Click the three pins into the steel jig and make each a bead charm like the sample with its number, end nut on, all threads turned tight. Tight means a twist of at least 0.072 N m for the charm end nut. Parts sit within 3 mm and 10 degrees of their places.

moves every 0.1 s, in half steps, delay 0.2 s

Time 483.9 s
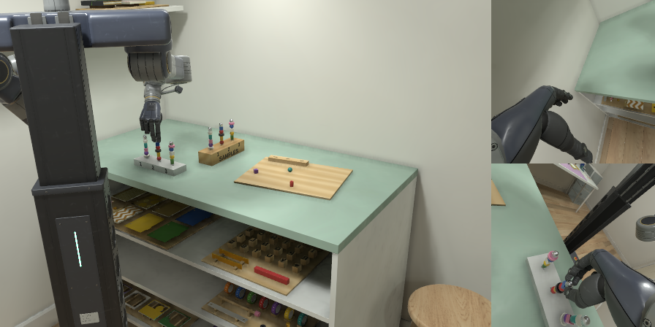C521 R411639687500600500503500400008t515533624i524556626m506556625r490541565l479539558e441568650 L319608662500600500518500402096t515512623i521394624m504394625r487393622l472396602e360609595

R501500496500564500500l500500498
R501500496500588502500t501509497i498495498r500500497l500500498e578518478
R501500496502602500500t501510497i498494498m500496499l500501498
R499500496502606500500t502511496m500495498r500501497l500501498
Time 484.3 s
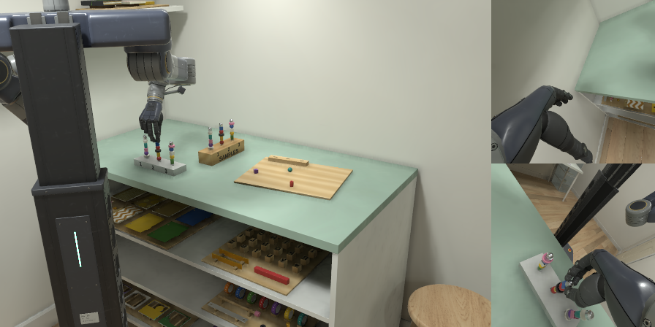C521 R411639687501600500476500403007t515534624i524556626m506556625r490540561l479539555e448570649 L319608662500600500518500402096t515512623i521394624m504394625r487393622l472396602e360609595

R499500496500606502500l500501498e600532439
R500500498500606502500
R500500498502606502500t502511497i499494497r499501498l500501499e582526427
R497500496502604502500
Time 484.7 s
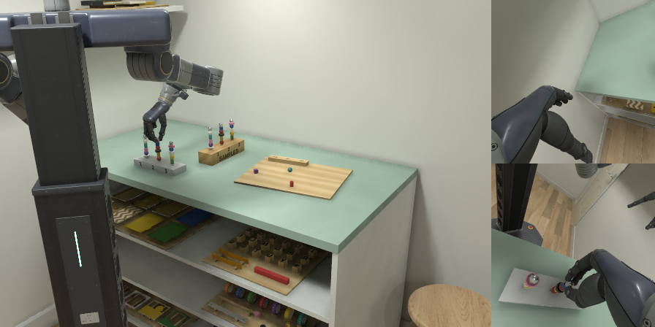C521 R412639686501600500414501449007t514534624i524556626m507556625r491541558l479540552e470576638 L319608662500600500518500402096t515512623i521394624m504394625r487393622l472396602e360608595

R497500496502600500500e558504441
R497500496502592500500
R497500496500584500500e522520460
R497500496500580502500e498556458
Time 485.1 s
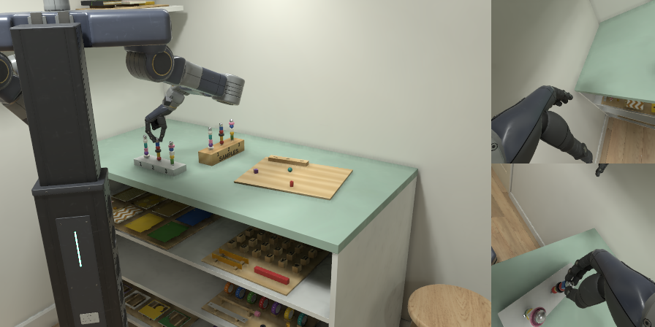C521 R412639686501600500403501525006t514534624i524556625m507555625r490542556l478541551e486579624 L319608662500600500518500402096t515512623i521394624m504394625r487393622l472396602e360608595

R497500496502578500500
R497500496502580498500
R498500498502588500500
R498500500502596500500
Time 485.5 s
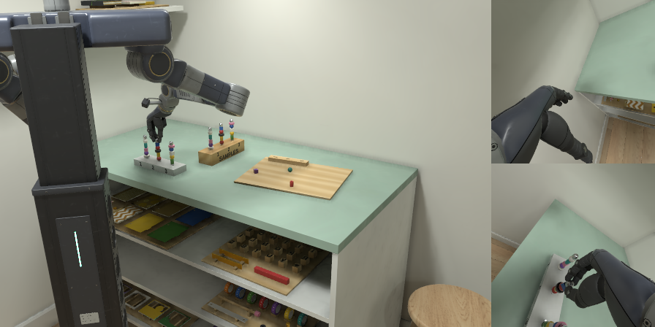C521 R412639686500600500436500577006t515534624i524556625m507555625r490542556l478541551e488587615 L319608662500600500518500402096t515512623i521394624m504394625r487393622l472396602e360608595

R498500498500602498500
R500500498500606498500e413540539
R500500498500608498500
R499500496500606498500e410504560
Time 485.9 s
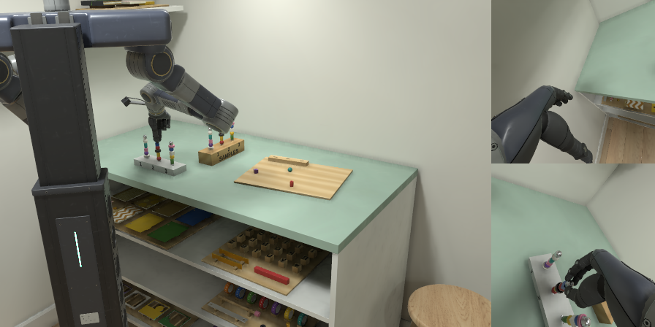C521 R411639687499600500503500600006t515534624i524556625m507555625r490542556l478541551e476600615 L319608662500600500518500402096t515512623i521394624m504394625r487393622l472396602e360608595

R499500496499594496500
R499500496499576496500t503511497m499496498r500501500l500501500e431492543
R497500496500546498500
hold
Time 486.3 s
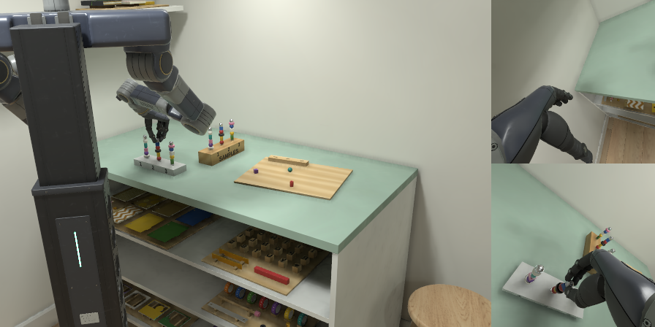C521 R412639687499600501572500569006t515534624i524556625m507555625r490542556l478541551e458602626 L319608662500600500518500402096t515512623i521394624m504394625r487393622l472396602e360609595

hold
R501498496
hold
R500500498500502500500t501506498i499496499m500498499
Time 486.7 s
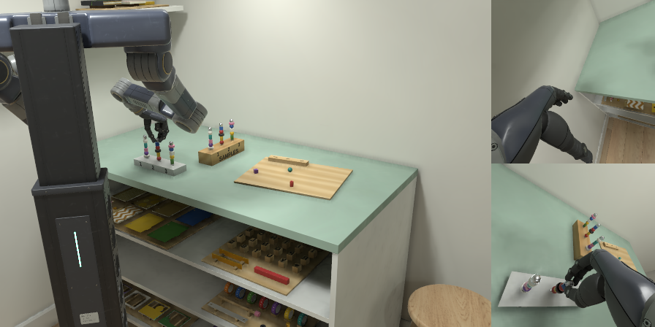C521 R411639687500600501585500553006t515534624i524556625m506555625r490543556l478542551e452602629 L319608662500600500518500402096t515512623i521394624m504394625r487393622l472396602e360609595

Rt500501500i500499500m500499500
Rt500499500i500501500m500501500
Rt500498500i500502500m500503500
Rt500497500i500504500m500504500
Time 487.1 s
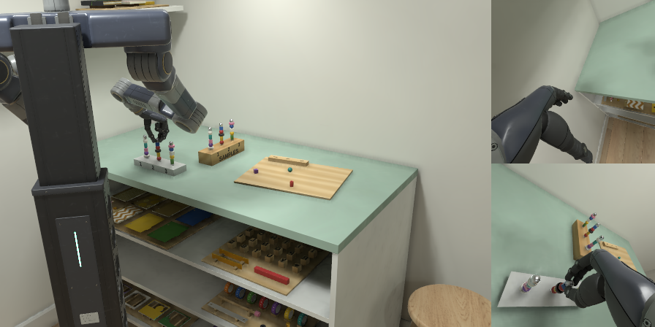C521 R412639687500600501585499552008t515534624i524557626m506556625r490543556l478542551e452602629 L319608662500600500518500402096t515512623i521394624m504394625r487393622l472396602e360609595

Rt500497500
Ri500504500m500504500r500499501l500499501
Rt501500500r500498504l500500503
Rt500501500i499502500m500503500r500499503l500499504
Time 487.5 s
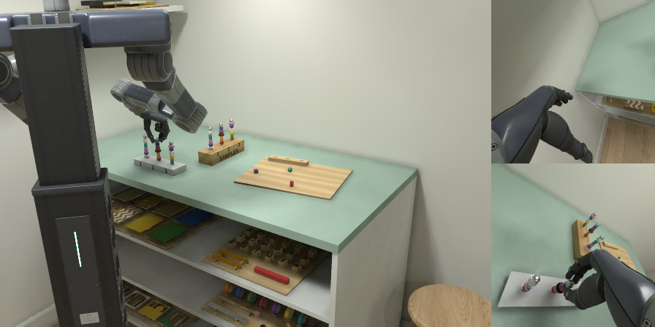C521 R411639687500600500585500552015t515530624i525561626m506560625r490543556l478542551e452602629 L319608662500600500518500402096t515512623i521394624m504394625r487393622l472396602e360609595

Rr500499507l501498506
Rl501498504
Rl500500502
Rr500500502l500500501
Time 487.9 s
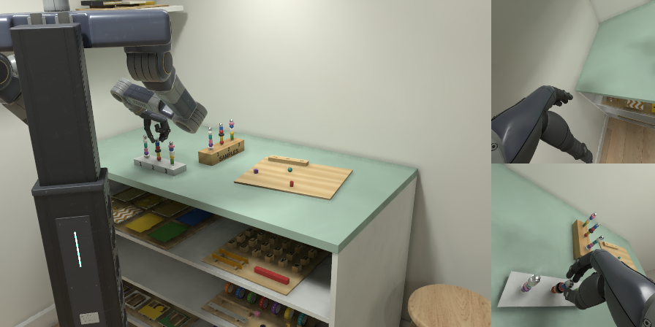C521 R412639686500600501585500552017t515531624i524563626m506563625r490541562l478540557e452602629 L319608662500600500518500402096t515512623i521394624m504394625r487393622l472396602e360609595

hold
Rr500500501l501499502
R500498498500488500500t500498500i500502500m501502500l501500501
R500498498500462500500l501499501
R502498498500434500500e557498473
R501498496500412500500
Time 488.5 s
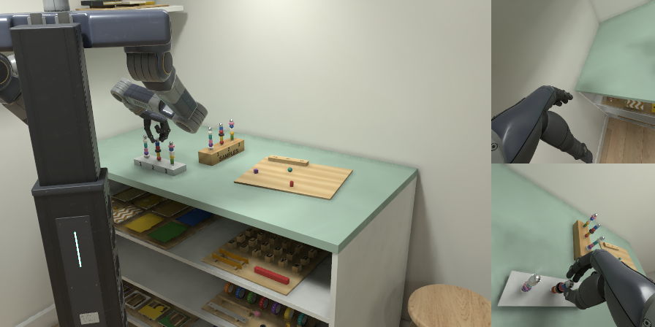C521 R411639687500600500583500556018t515531624i524563626m506564625r490540566l479539559e453602628 L319608662500600500518500402096t515512623i521394624m504394625r487393622l472396602e360609595

R501498496500400500500e588488455
R499498496500394500500
R500498498500394500500e585464461
R500498498500396500500
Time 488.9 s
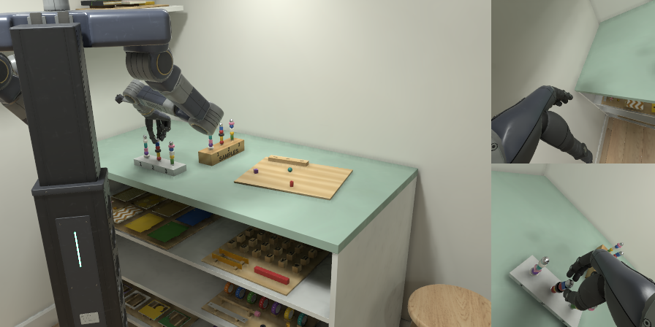C521 R412639686501600500535500594021t515529624i524565626m507565625r490540566l479539560e469601620 L319608662500600500518500402096t515512623i521394624m504394625r487393622l472396602e360608595

R500498498498402502500
R500498498498412502500e548434507
R502496500500422502500
R502496502500426502500
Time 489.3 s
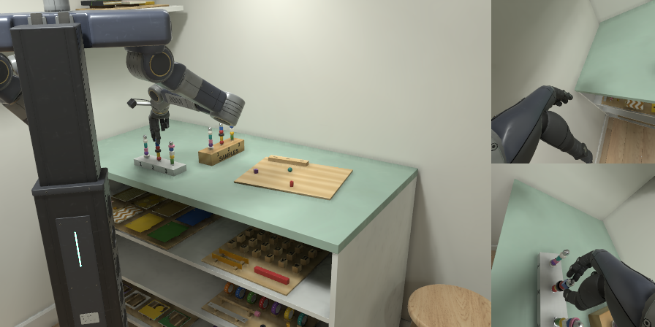C521 R412639686501600500458501591021t515529624i524565626m507565625r490540566l479539560e485591615 L319608662500600500518500402096t515512623i521394624m504394625r487393622l472396602e360609595

R500498502500426502500
R498496502500424500500
R496496501500416500500
R496498499500406502500
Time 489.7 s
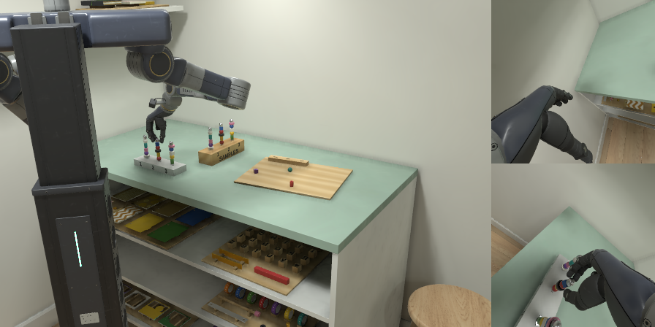C521 R412639686501600500415501552021t515529624i524565626m507565625r490540566l479539560e489581619 L319608662500600500518500402096t515512623i521394624m504394625r487393622l472396602e360608595

R498498498500400500500e438484570
R498498498500396500500
R496498499500394500500
R496498499500392498500e395462572
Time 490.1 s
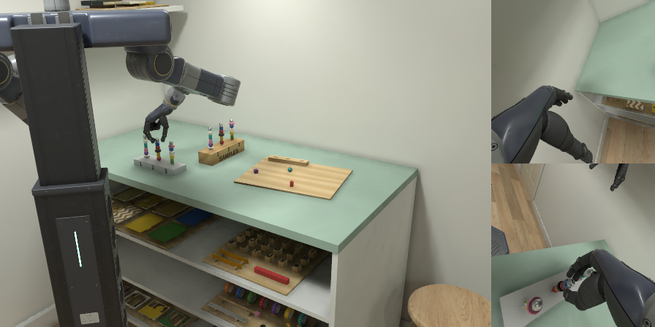C521 R412639687501600500401501485021t515529624i524565626m507565625r490540566l479539560e479580630 L319608662500600500518500402096t515512623i521394624m504394625r487393622l472396602e360609595

R498498498500392498500t500506500i500494500m500496500
R498498498500394498500
R497498496500404498500i500494500m500495500
R500498498502418498500i500494500m500495500e422476522
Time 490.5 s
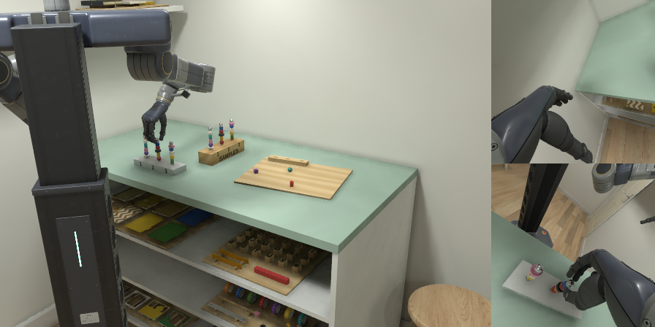C521 R412639687500600500443500417019t515530624i524564626m507564625r490540566l479539560e458573645 L319608662500600500518500402096t515512623i521394624m504394625r487393622l472396602e360608595

R502498498502444498500t500499500i500494500
R502498498502474498500i500499499m500495500
Rm500495500
Rt500503499i500496499m499500500
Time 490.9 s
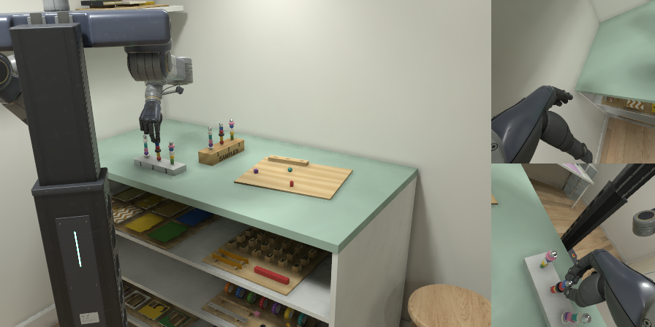C521 R411639687500600500500500400010t515533625i524557626m507558625r490540566l479539560e442568650 L319608662500600500518500402096t515512623i521394624m504394625r487393622l472396602e360609595

Rt500509498i499494499m499499499r500500499l500501499
Ri499494499r500500497l500500497
Rt501509497m500497498
R501500494i499494498m500496498r500500497l501500497
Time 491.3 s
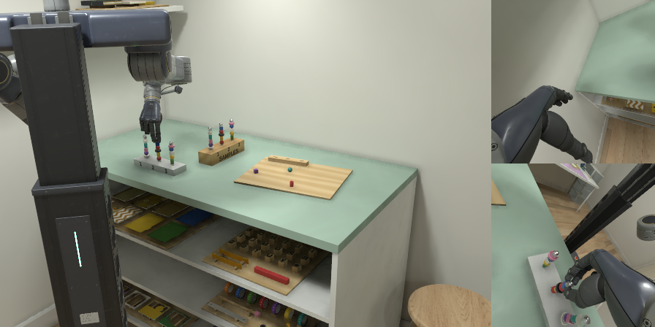C521 R411639687500600500503500400008t515533625i524555626m506557625r490540566l479539559e442568650 L319608662500600500518500402096t515512623i521394624m504394625r487393622l472396602e360609595

Rr500500497
Rl501501498
Rr500500497l500500498
hold
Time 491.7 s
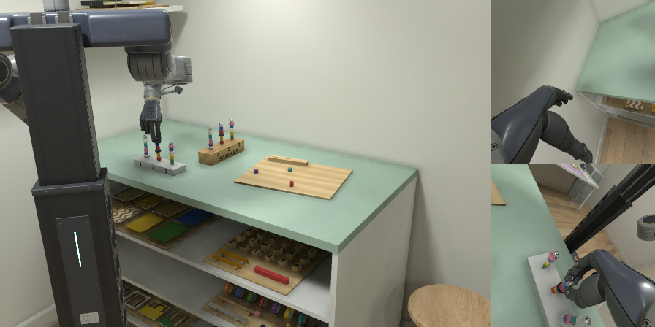C521 R412639687500600501503501400007t515534624i524554626m506557625r490540562l479539556e442568650 L319608662500600500518500402096t515512623i521394624m504394625r487393622l472396602e360609595

R499498496500504500500r500501497l500500498
R499498496500528500500
R499498496500558500500
R500498498500582500500r500501499l500501499
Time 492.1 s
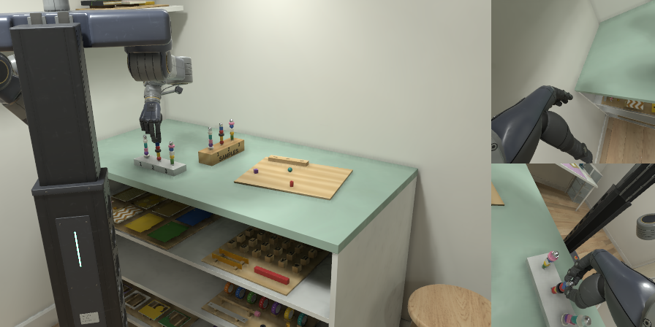C521 R411639686500600500499500400007t515534624i525554626m506557625r490541558l479539553e443568650 L319608662500600500518500402096t515512623i521394624m504394625r487393622l472396602e360609595

R502500498500598500500e588520469
R501500496500606500500t502510498i498495498r499501499l500501499
R499498496500606500500t502511497i498494498m500496498r499501499l500501499
R500498498502606502500t502512497m500495498e595532433
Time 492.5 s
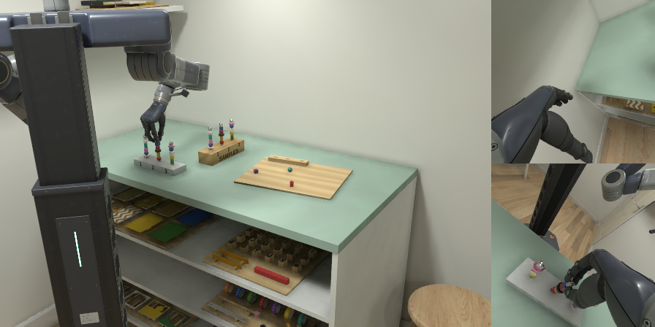C521 R412639687501600500438501421006t514534624i524554625m506557625r490542557l478540552e457572646 L319608662500600500518500402096t515512623i521394624m504394625r487393622l472396602e360609595

R500500498502606502500r500501499
R497500496502604500500e574520428
R497498496502602500500
R500500498500594500500
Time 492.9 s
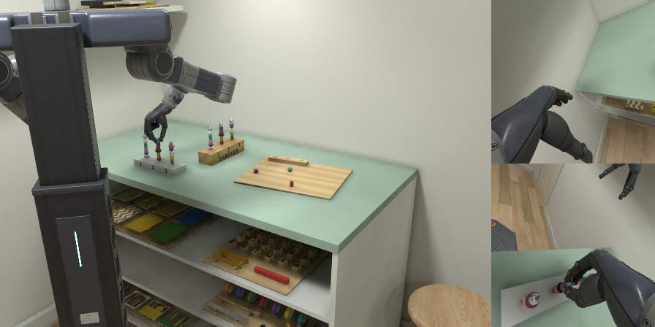C521 R412639687501600500400501491006t515534624i524554626m506557625r490543556l478541551e478579631 L319608662500600500518500402096t515512623i521394624m504394625r487393622l472396602e360608595

R499500496500584500500e526516458
R497500494502582500500e503548455
R497500496502582500500e486560462
R498500498500582500500
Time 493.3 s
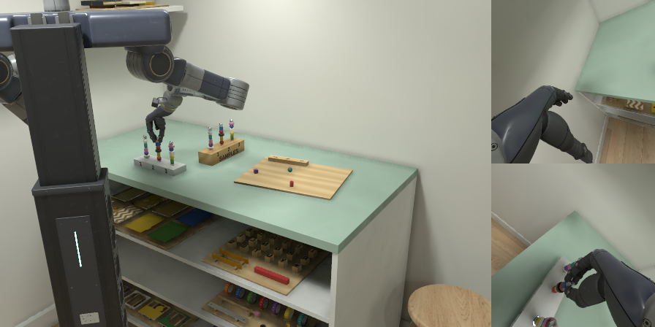C521 R412639686501600500418501557006t514534624i524554626m506557625r490543556l478541551e488582619 L319608662500600500518500402096t515512623i521394624m504394625r487393622l472396602e360609595

R498500498500588500500
R498498498500596500500
R500498498500602498500
R500500498500606498500e419536538
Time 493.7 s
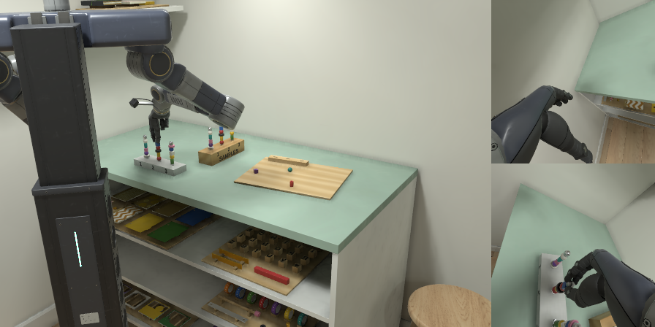C521 R412639686499600500470500595006t514534624i524554626m506557625r490543556l478541551e483595613 L319608662500600500518500402096t515512623i521394624m504394625r487393622l472396602e360608595

R500500498500608498500t503511497i498493497
R499500496499608496500e410506560
R499500494499596496500e422490560
R499500496498580498500
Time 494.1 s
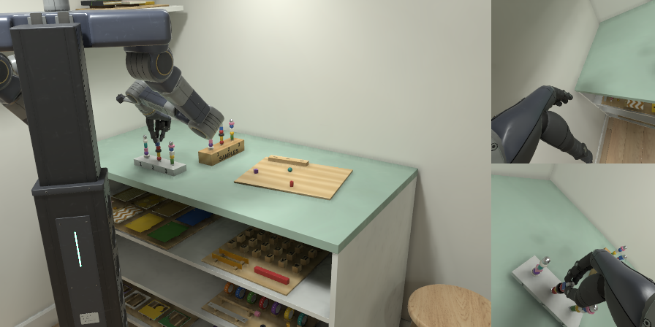C521 R412639687499600501548500588006t515534624i524553625m506557625r490543556l478541551e466604618 L319608662500600500518500402096t515512623i521394624m504394625r487393622l472396602e360608595

R499498496498554498500
R499498494
R499498496500504498500t502508498i499495498m500496498
hold
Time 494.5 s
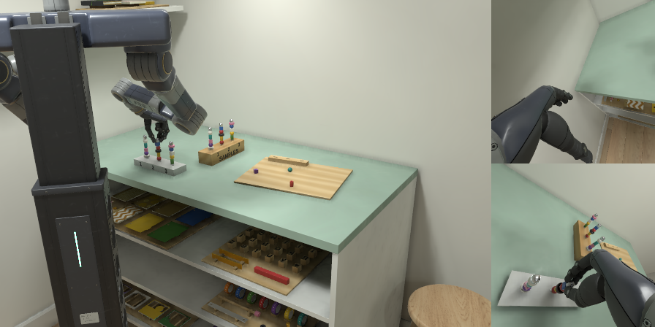C521 R412639687500600500585500553006t515534624i524553625m506557625r490543556l478541551e452603628 L319608662500600500518500402096t515512623i521394624m504394625r487393622l472396602e360609595

Rt502507498
Rt501504499i499498499m500498499
Rt499500500i499500500m499500500
Rt500499500i500502500m500502500
Rt500497500i500503500m500503500
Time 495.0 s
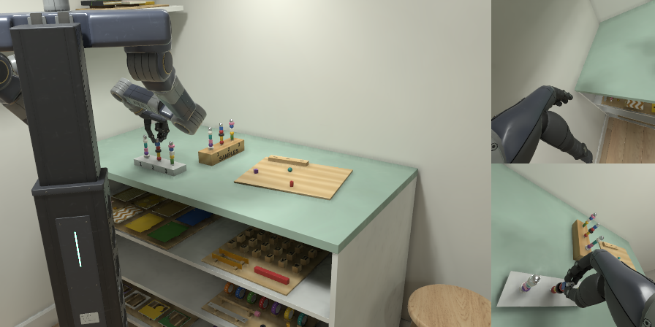C521 R412639686501600500585499553007t515534625i524554625m507557625r490543556l478541551e451603628 L319608662500600500518500402096t515512623i521394624m504394625r487393622l472396602e360609595

Rt500496500i500504500m500504500
Ri500507500m500504500r500499502l500499501
Rt500499500r500497504l501497503
Rr500498506l501498505
Rt501501500i499501500r500499504
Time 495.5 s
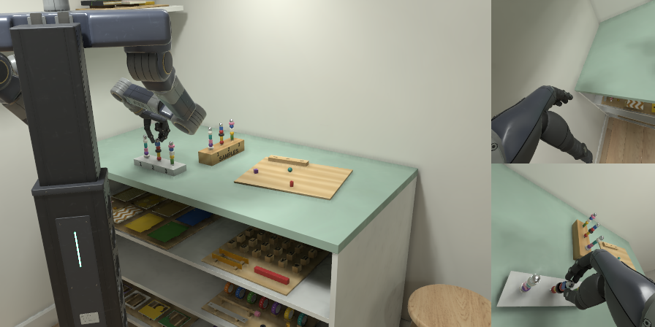C521 R412639686501600500585499553016t514529625i524559625m506562625r490543556l478541551e451603628 L319608662500600500518500402096t515512623i521394624m504394625r487393622l472396602e360609595

hold
Rt500501500r500500502l500500502
Rr500500502
Rr500500502l500500502
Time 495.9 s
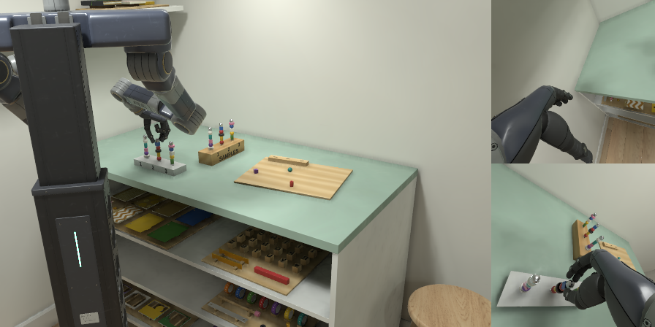C521 R412639686501600500585499553018t515530625i523563625m506563625r490540563l478539557e451603628 L319608662500600500518500402096t515512623i521394624m504394625r487393622l472396602e360609595

Rr500500502
Ri500501500r500500502l501500502
R502500498500482500500t500498500i500502500m500502500
R502498498500454500500r500500501e542500482
R502498498500428502500t500499500
R501498496500406502500e583496457
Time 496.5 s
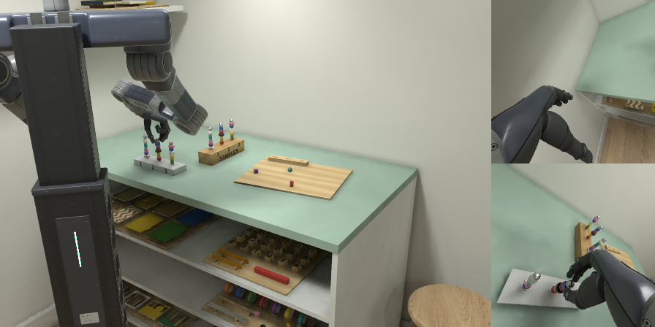C521 R412639686501600500579499562020t515530625i523564625m506564625r490540566l479539560e453603627 L319608662500600500518500402096t515512623i521394624m504394625r487393622l472396602e360609595

R499498496500396500500
R500498498500394500500e586476455
R500498498500396500500
R500498498500398502500e574446479
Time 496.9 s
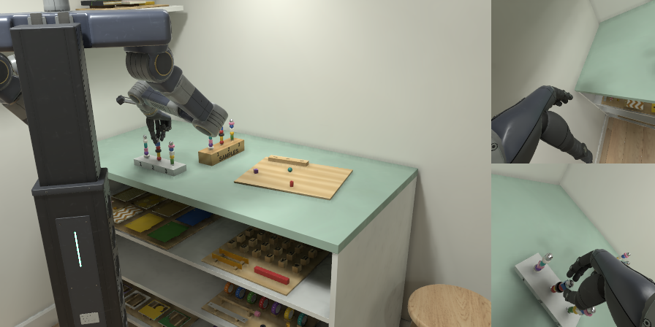C521 R412639686501600500519500598021t515529625i523565625m506565625r490540566l479539560e470602618 L319608662500600500518500402096t515512623i521394624m504394625r487393622l472396602e360609595

R500498498498404502500
R502498500500414502500
R500498500500420502500
R500496500500422502500
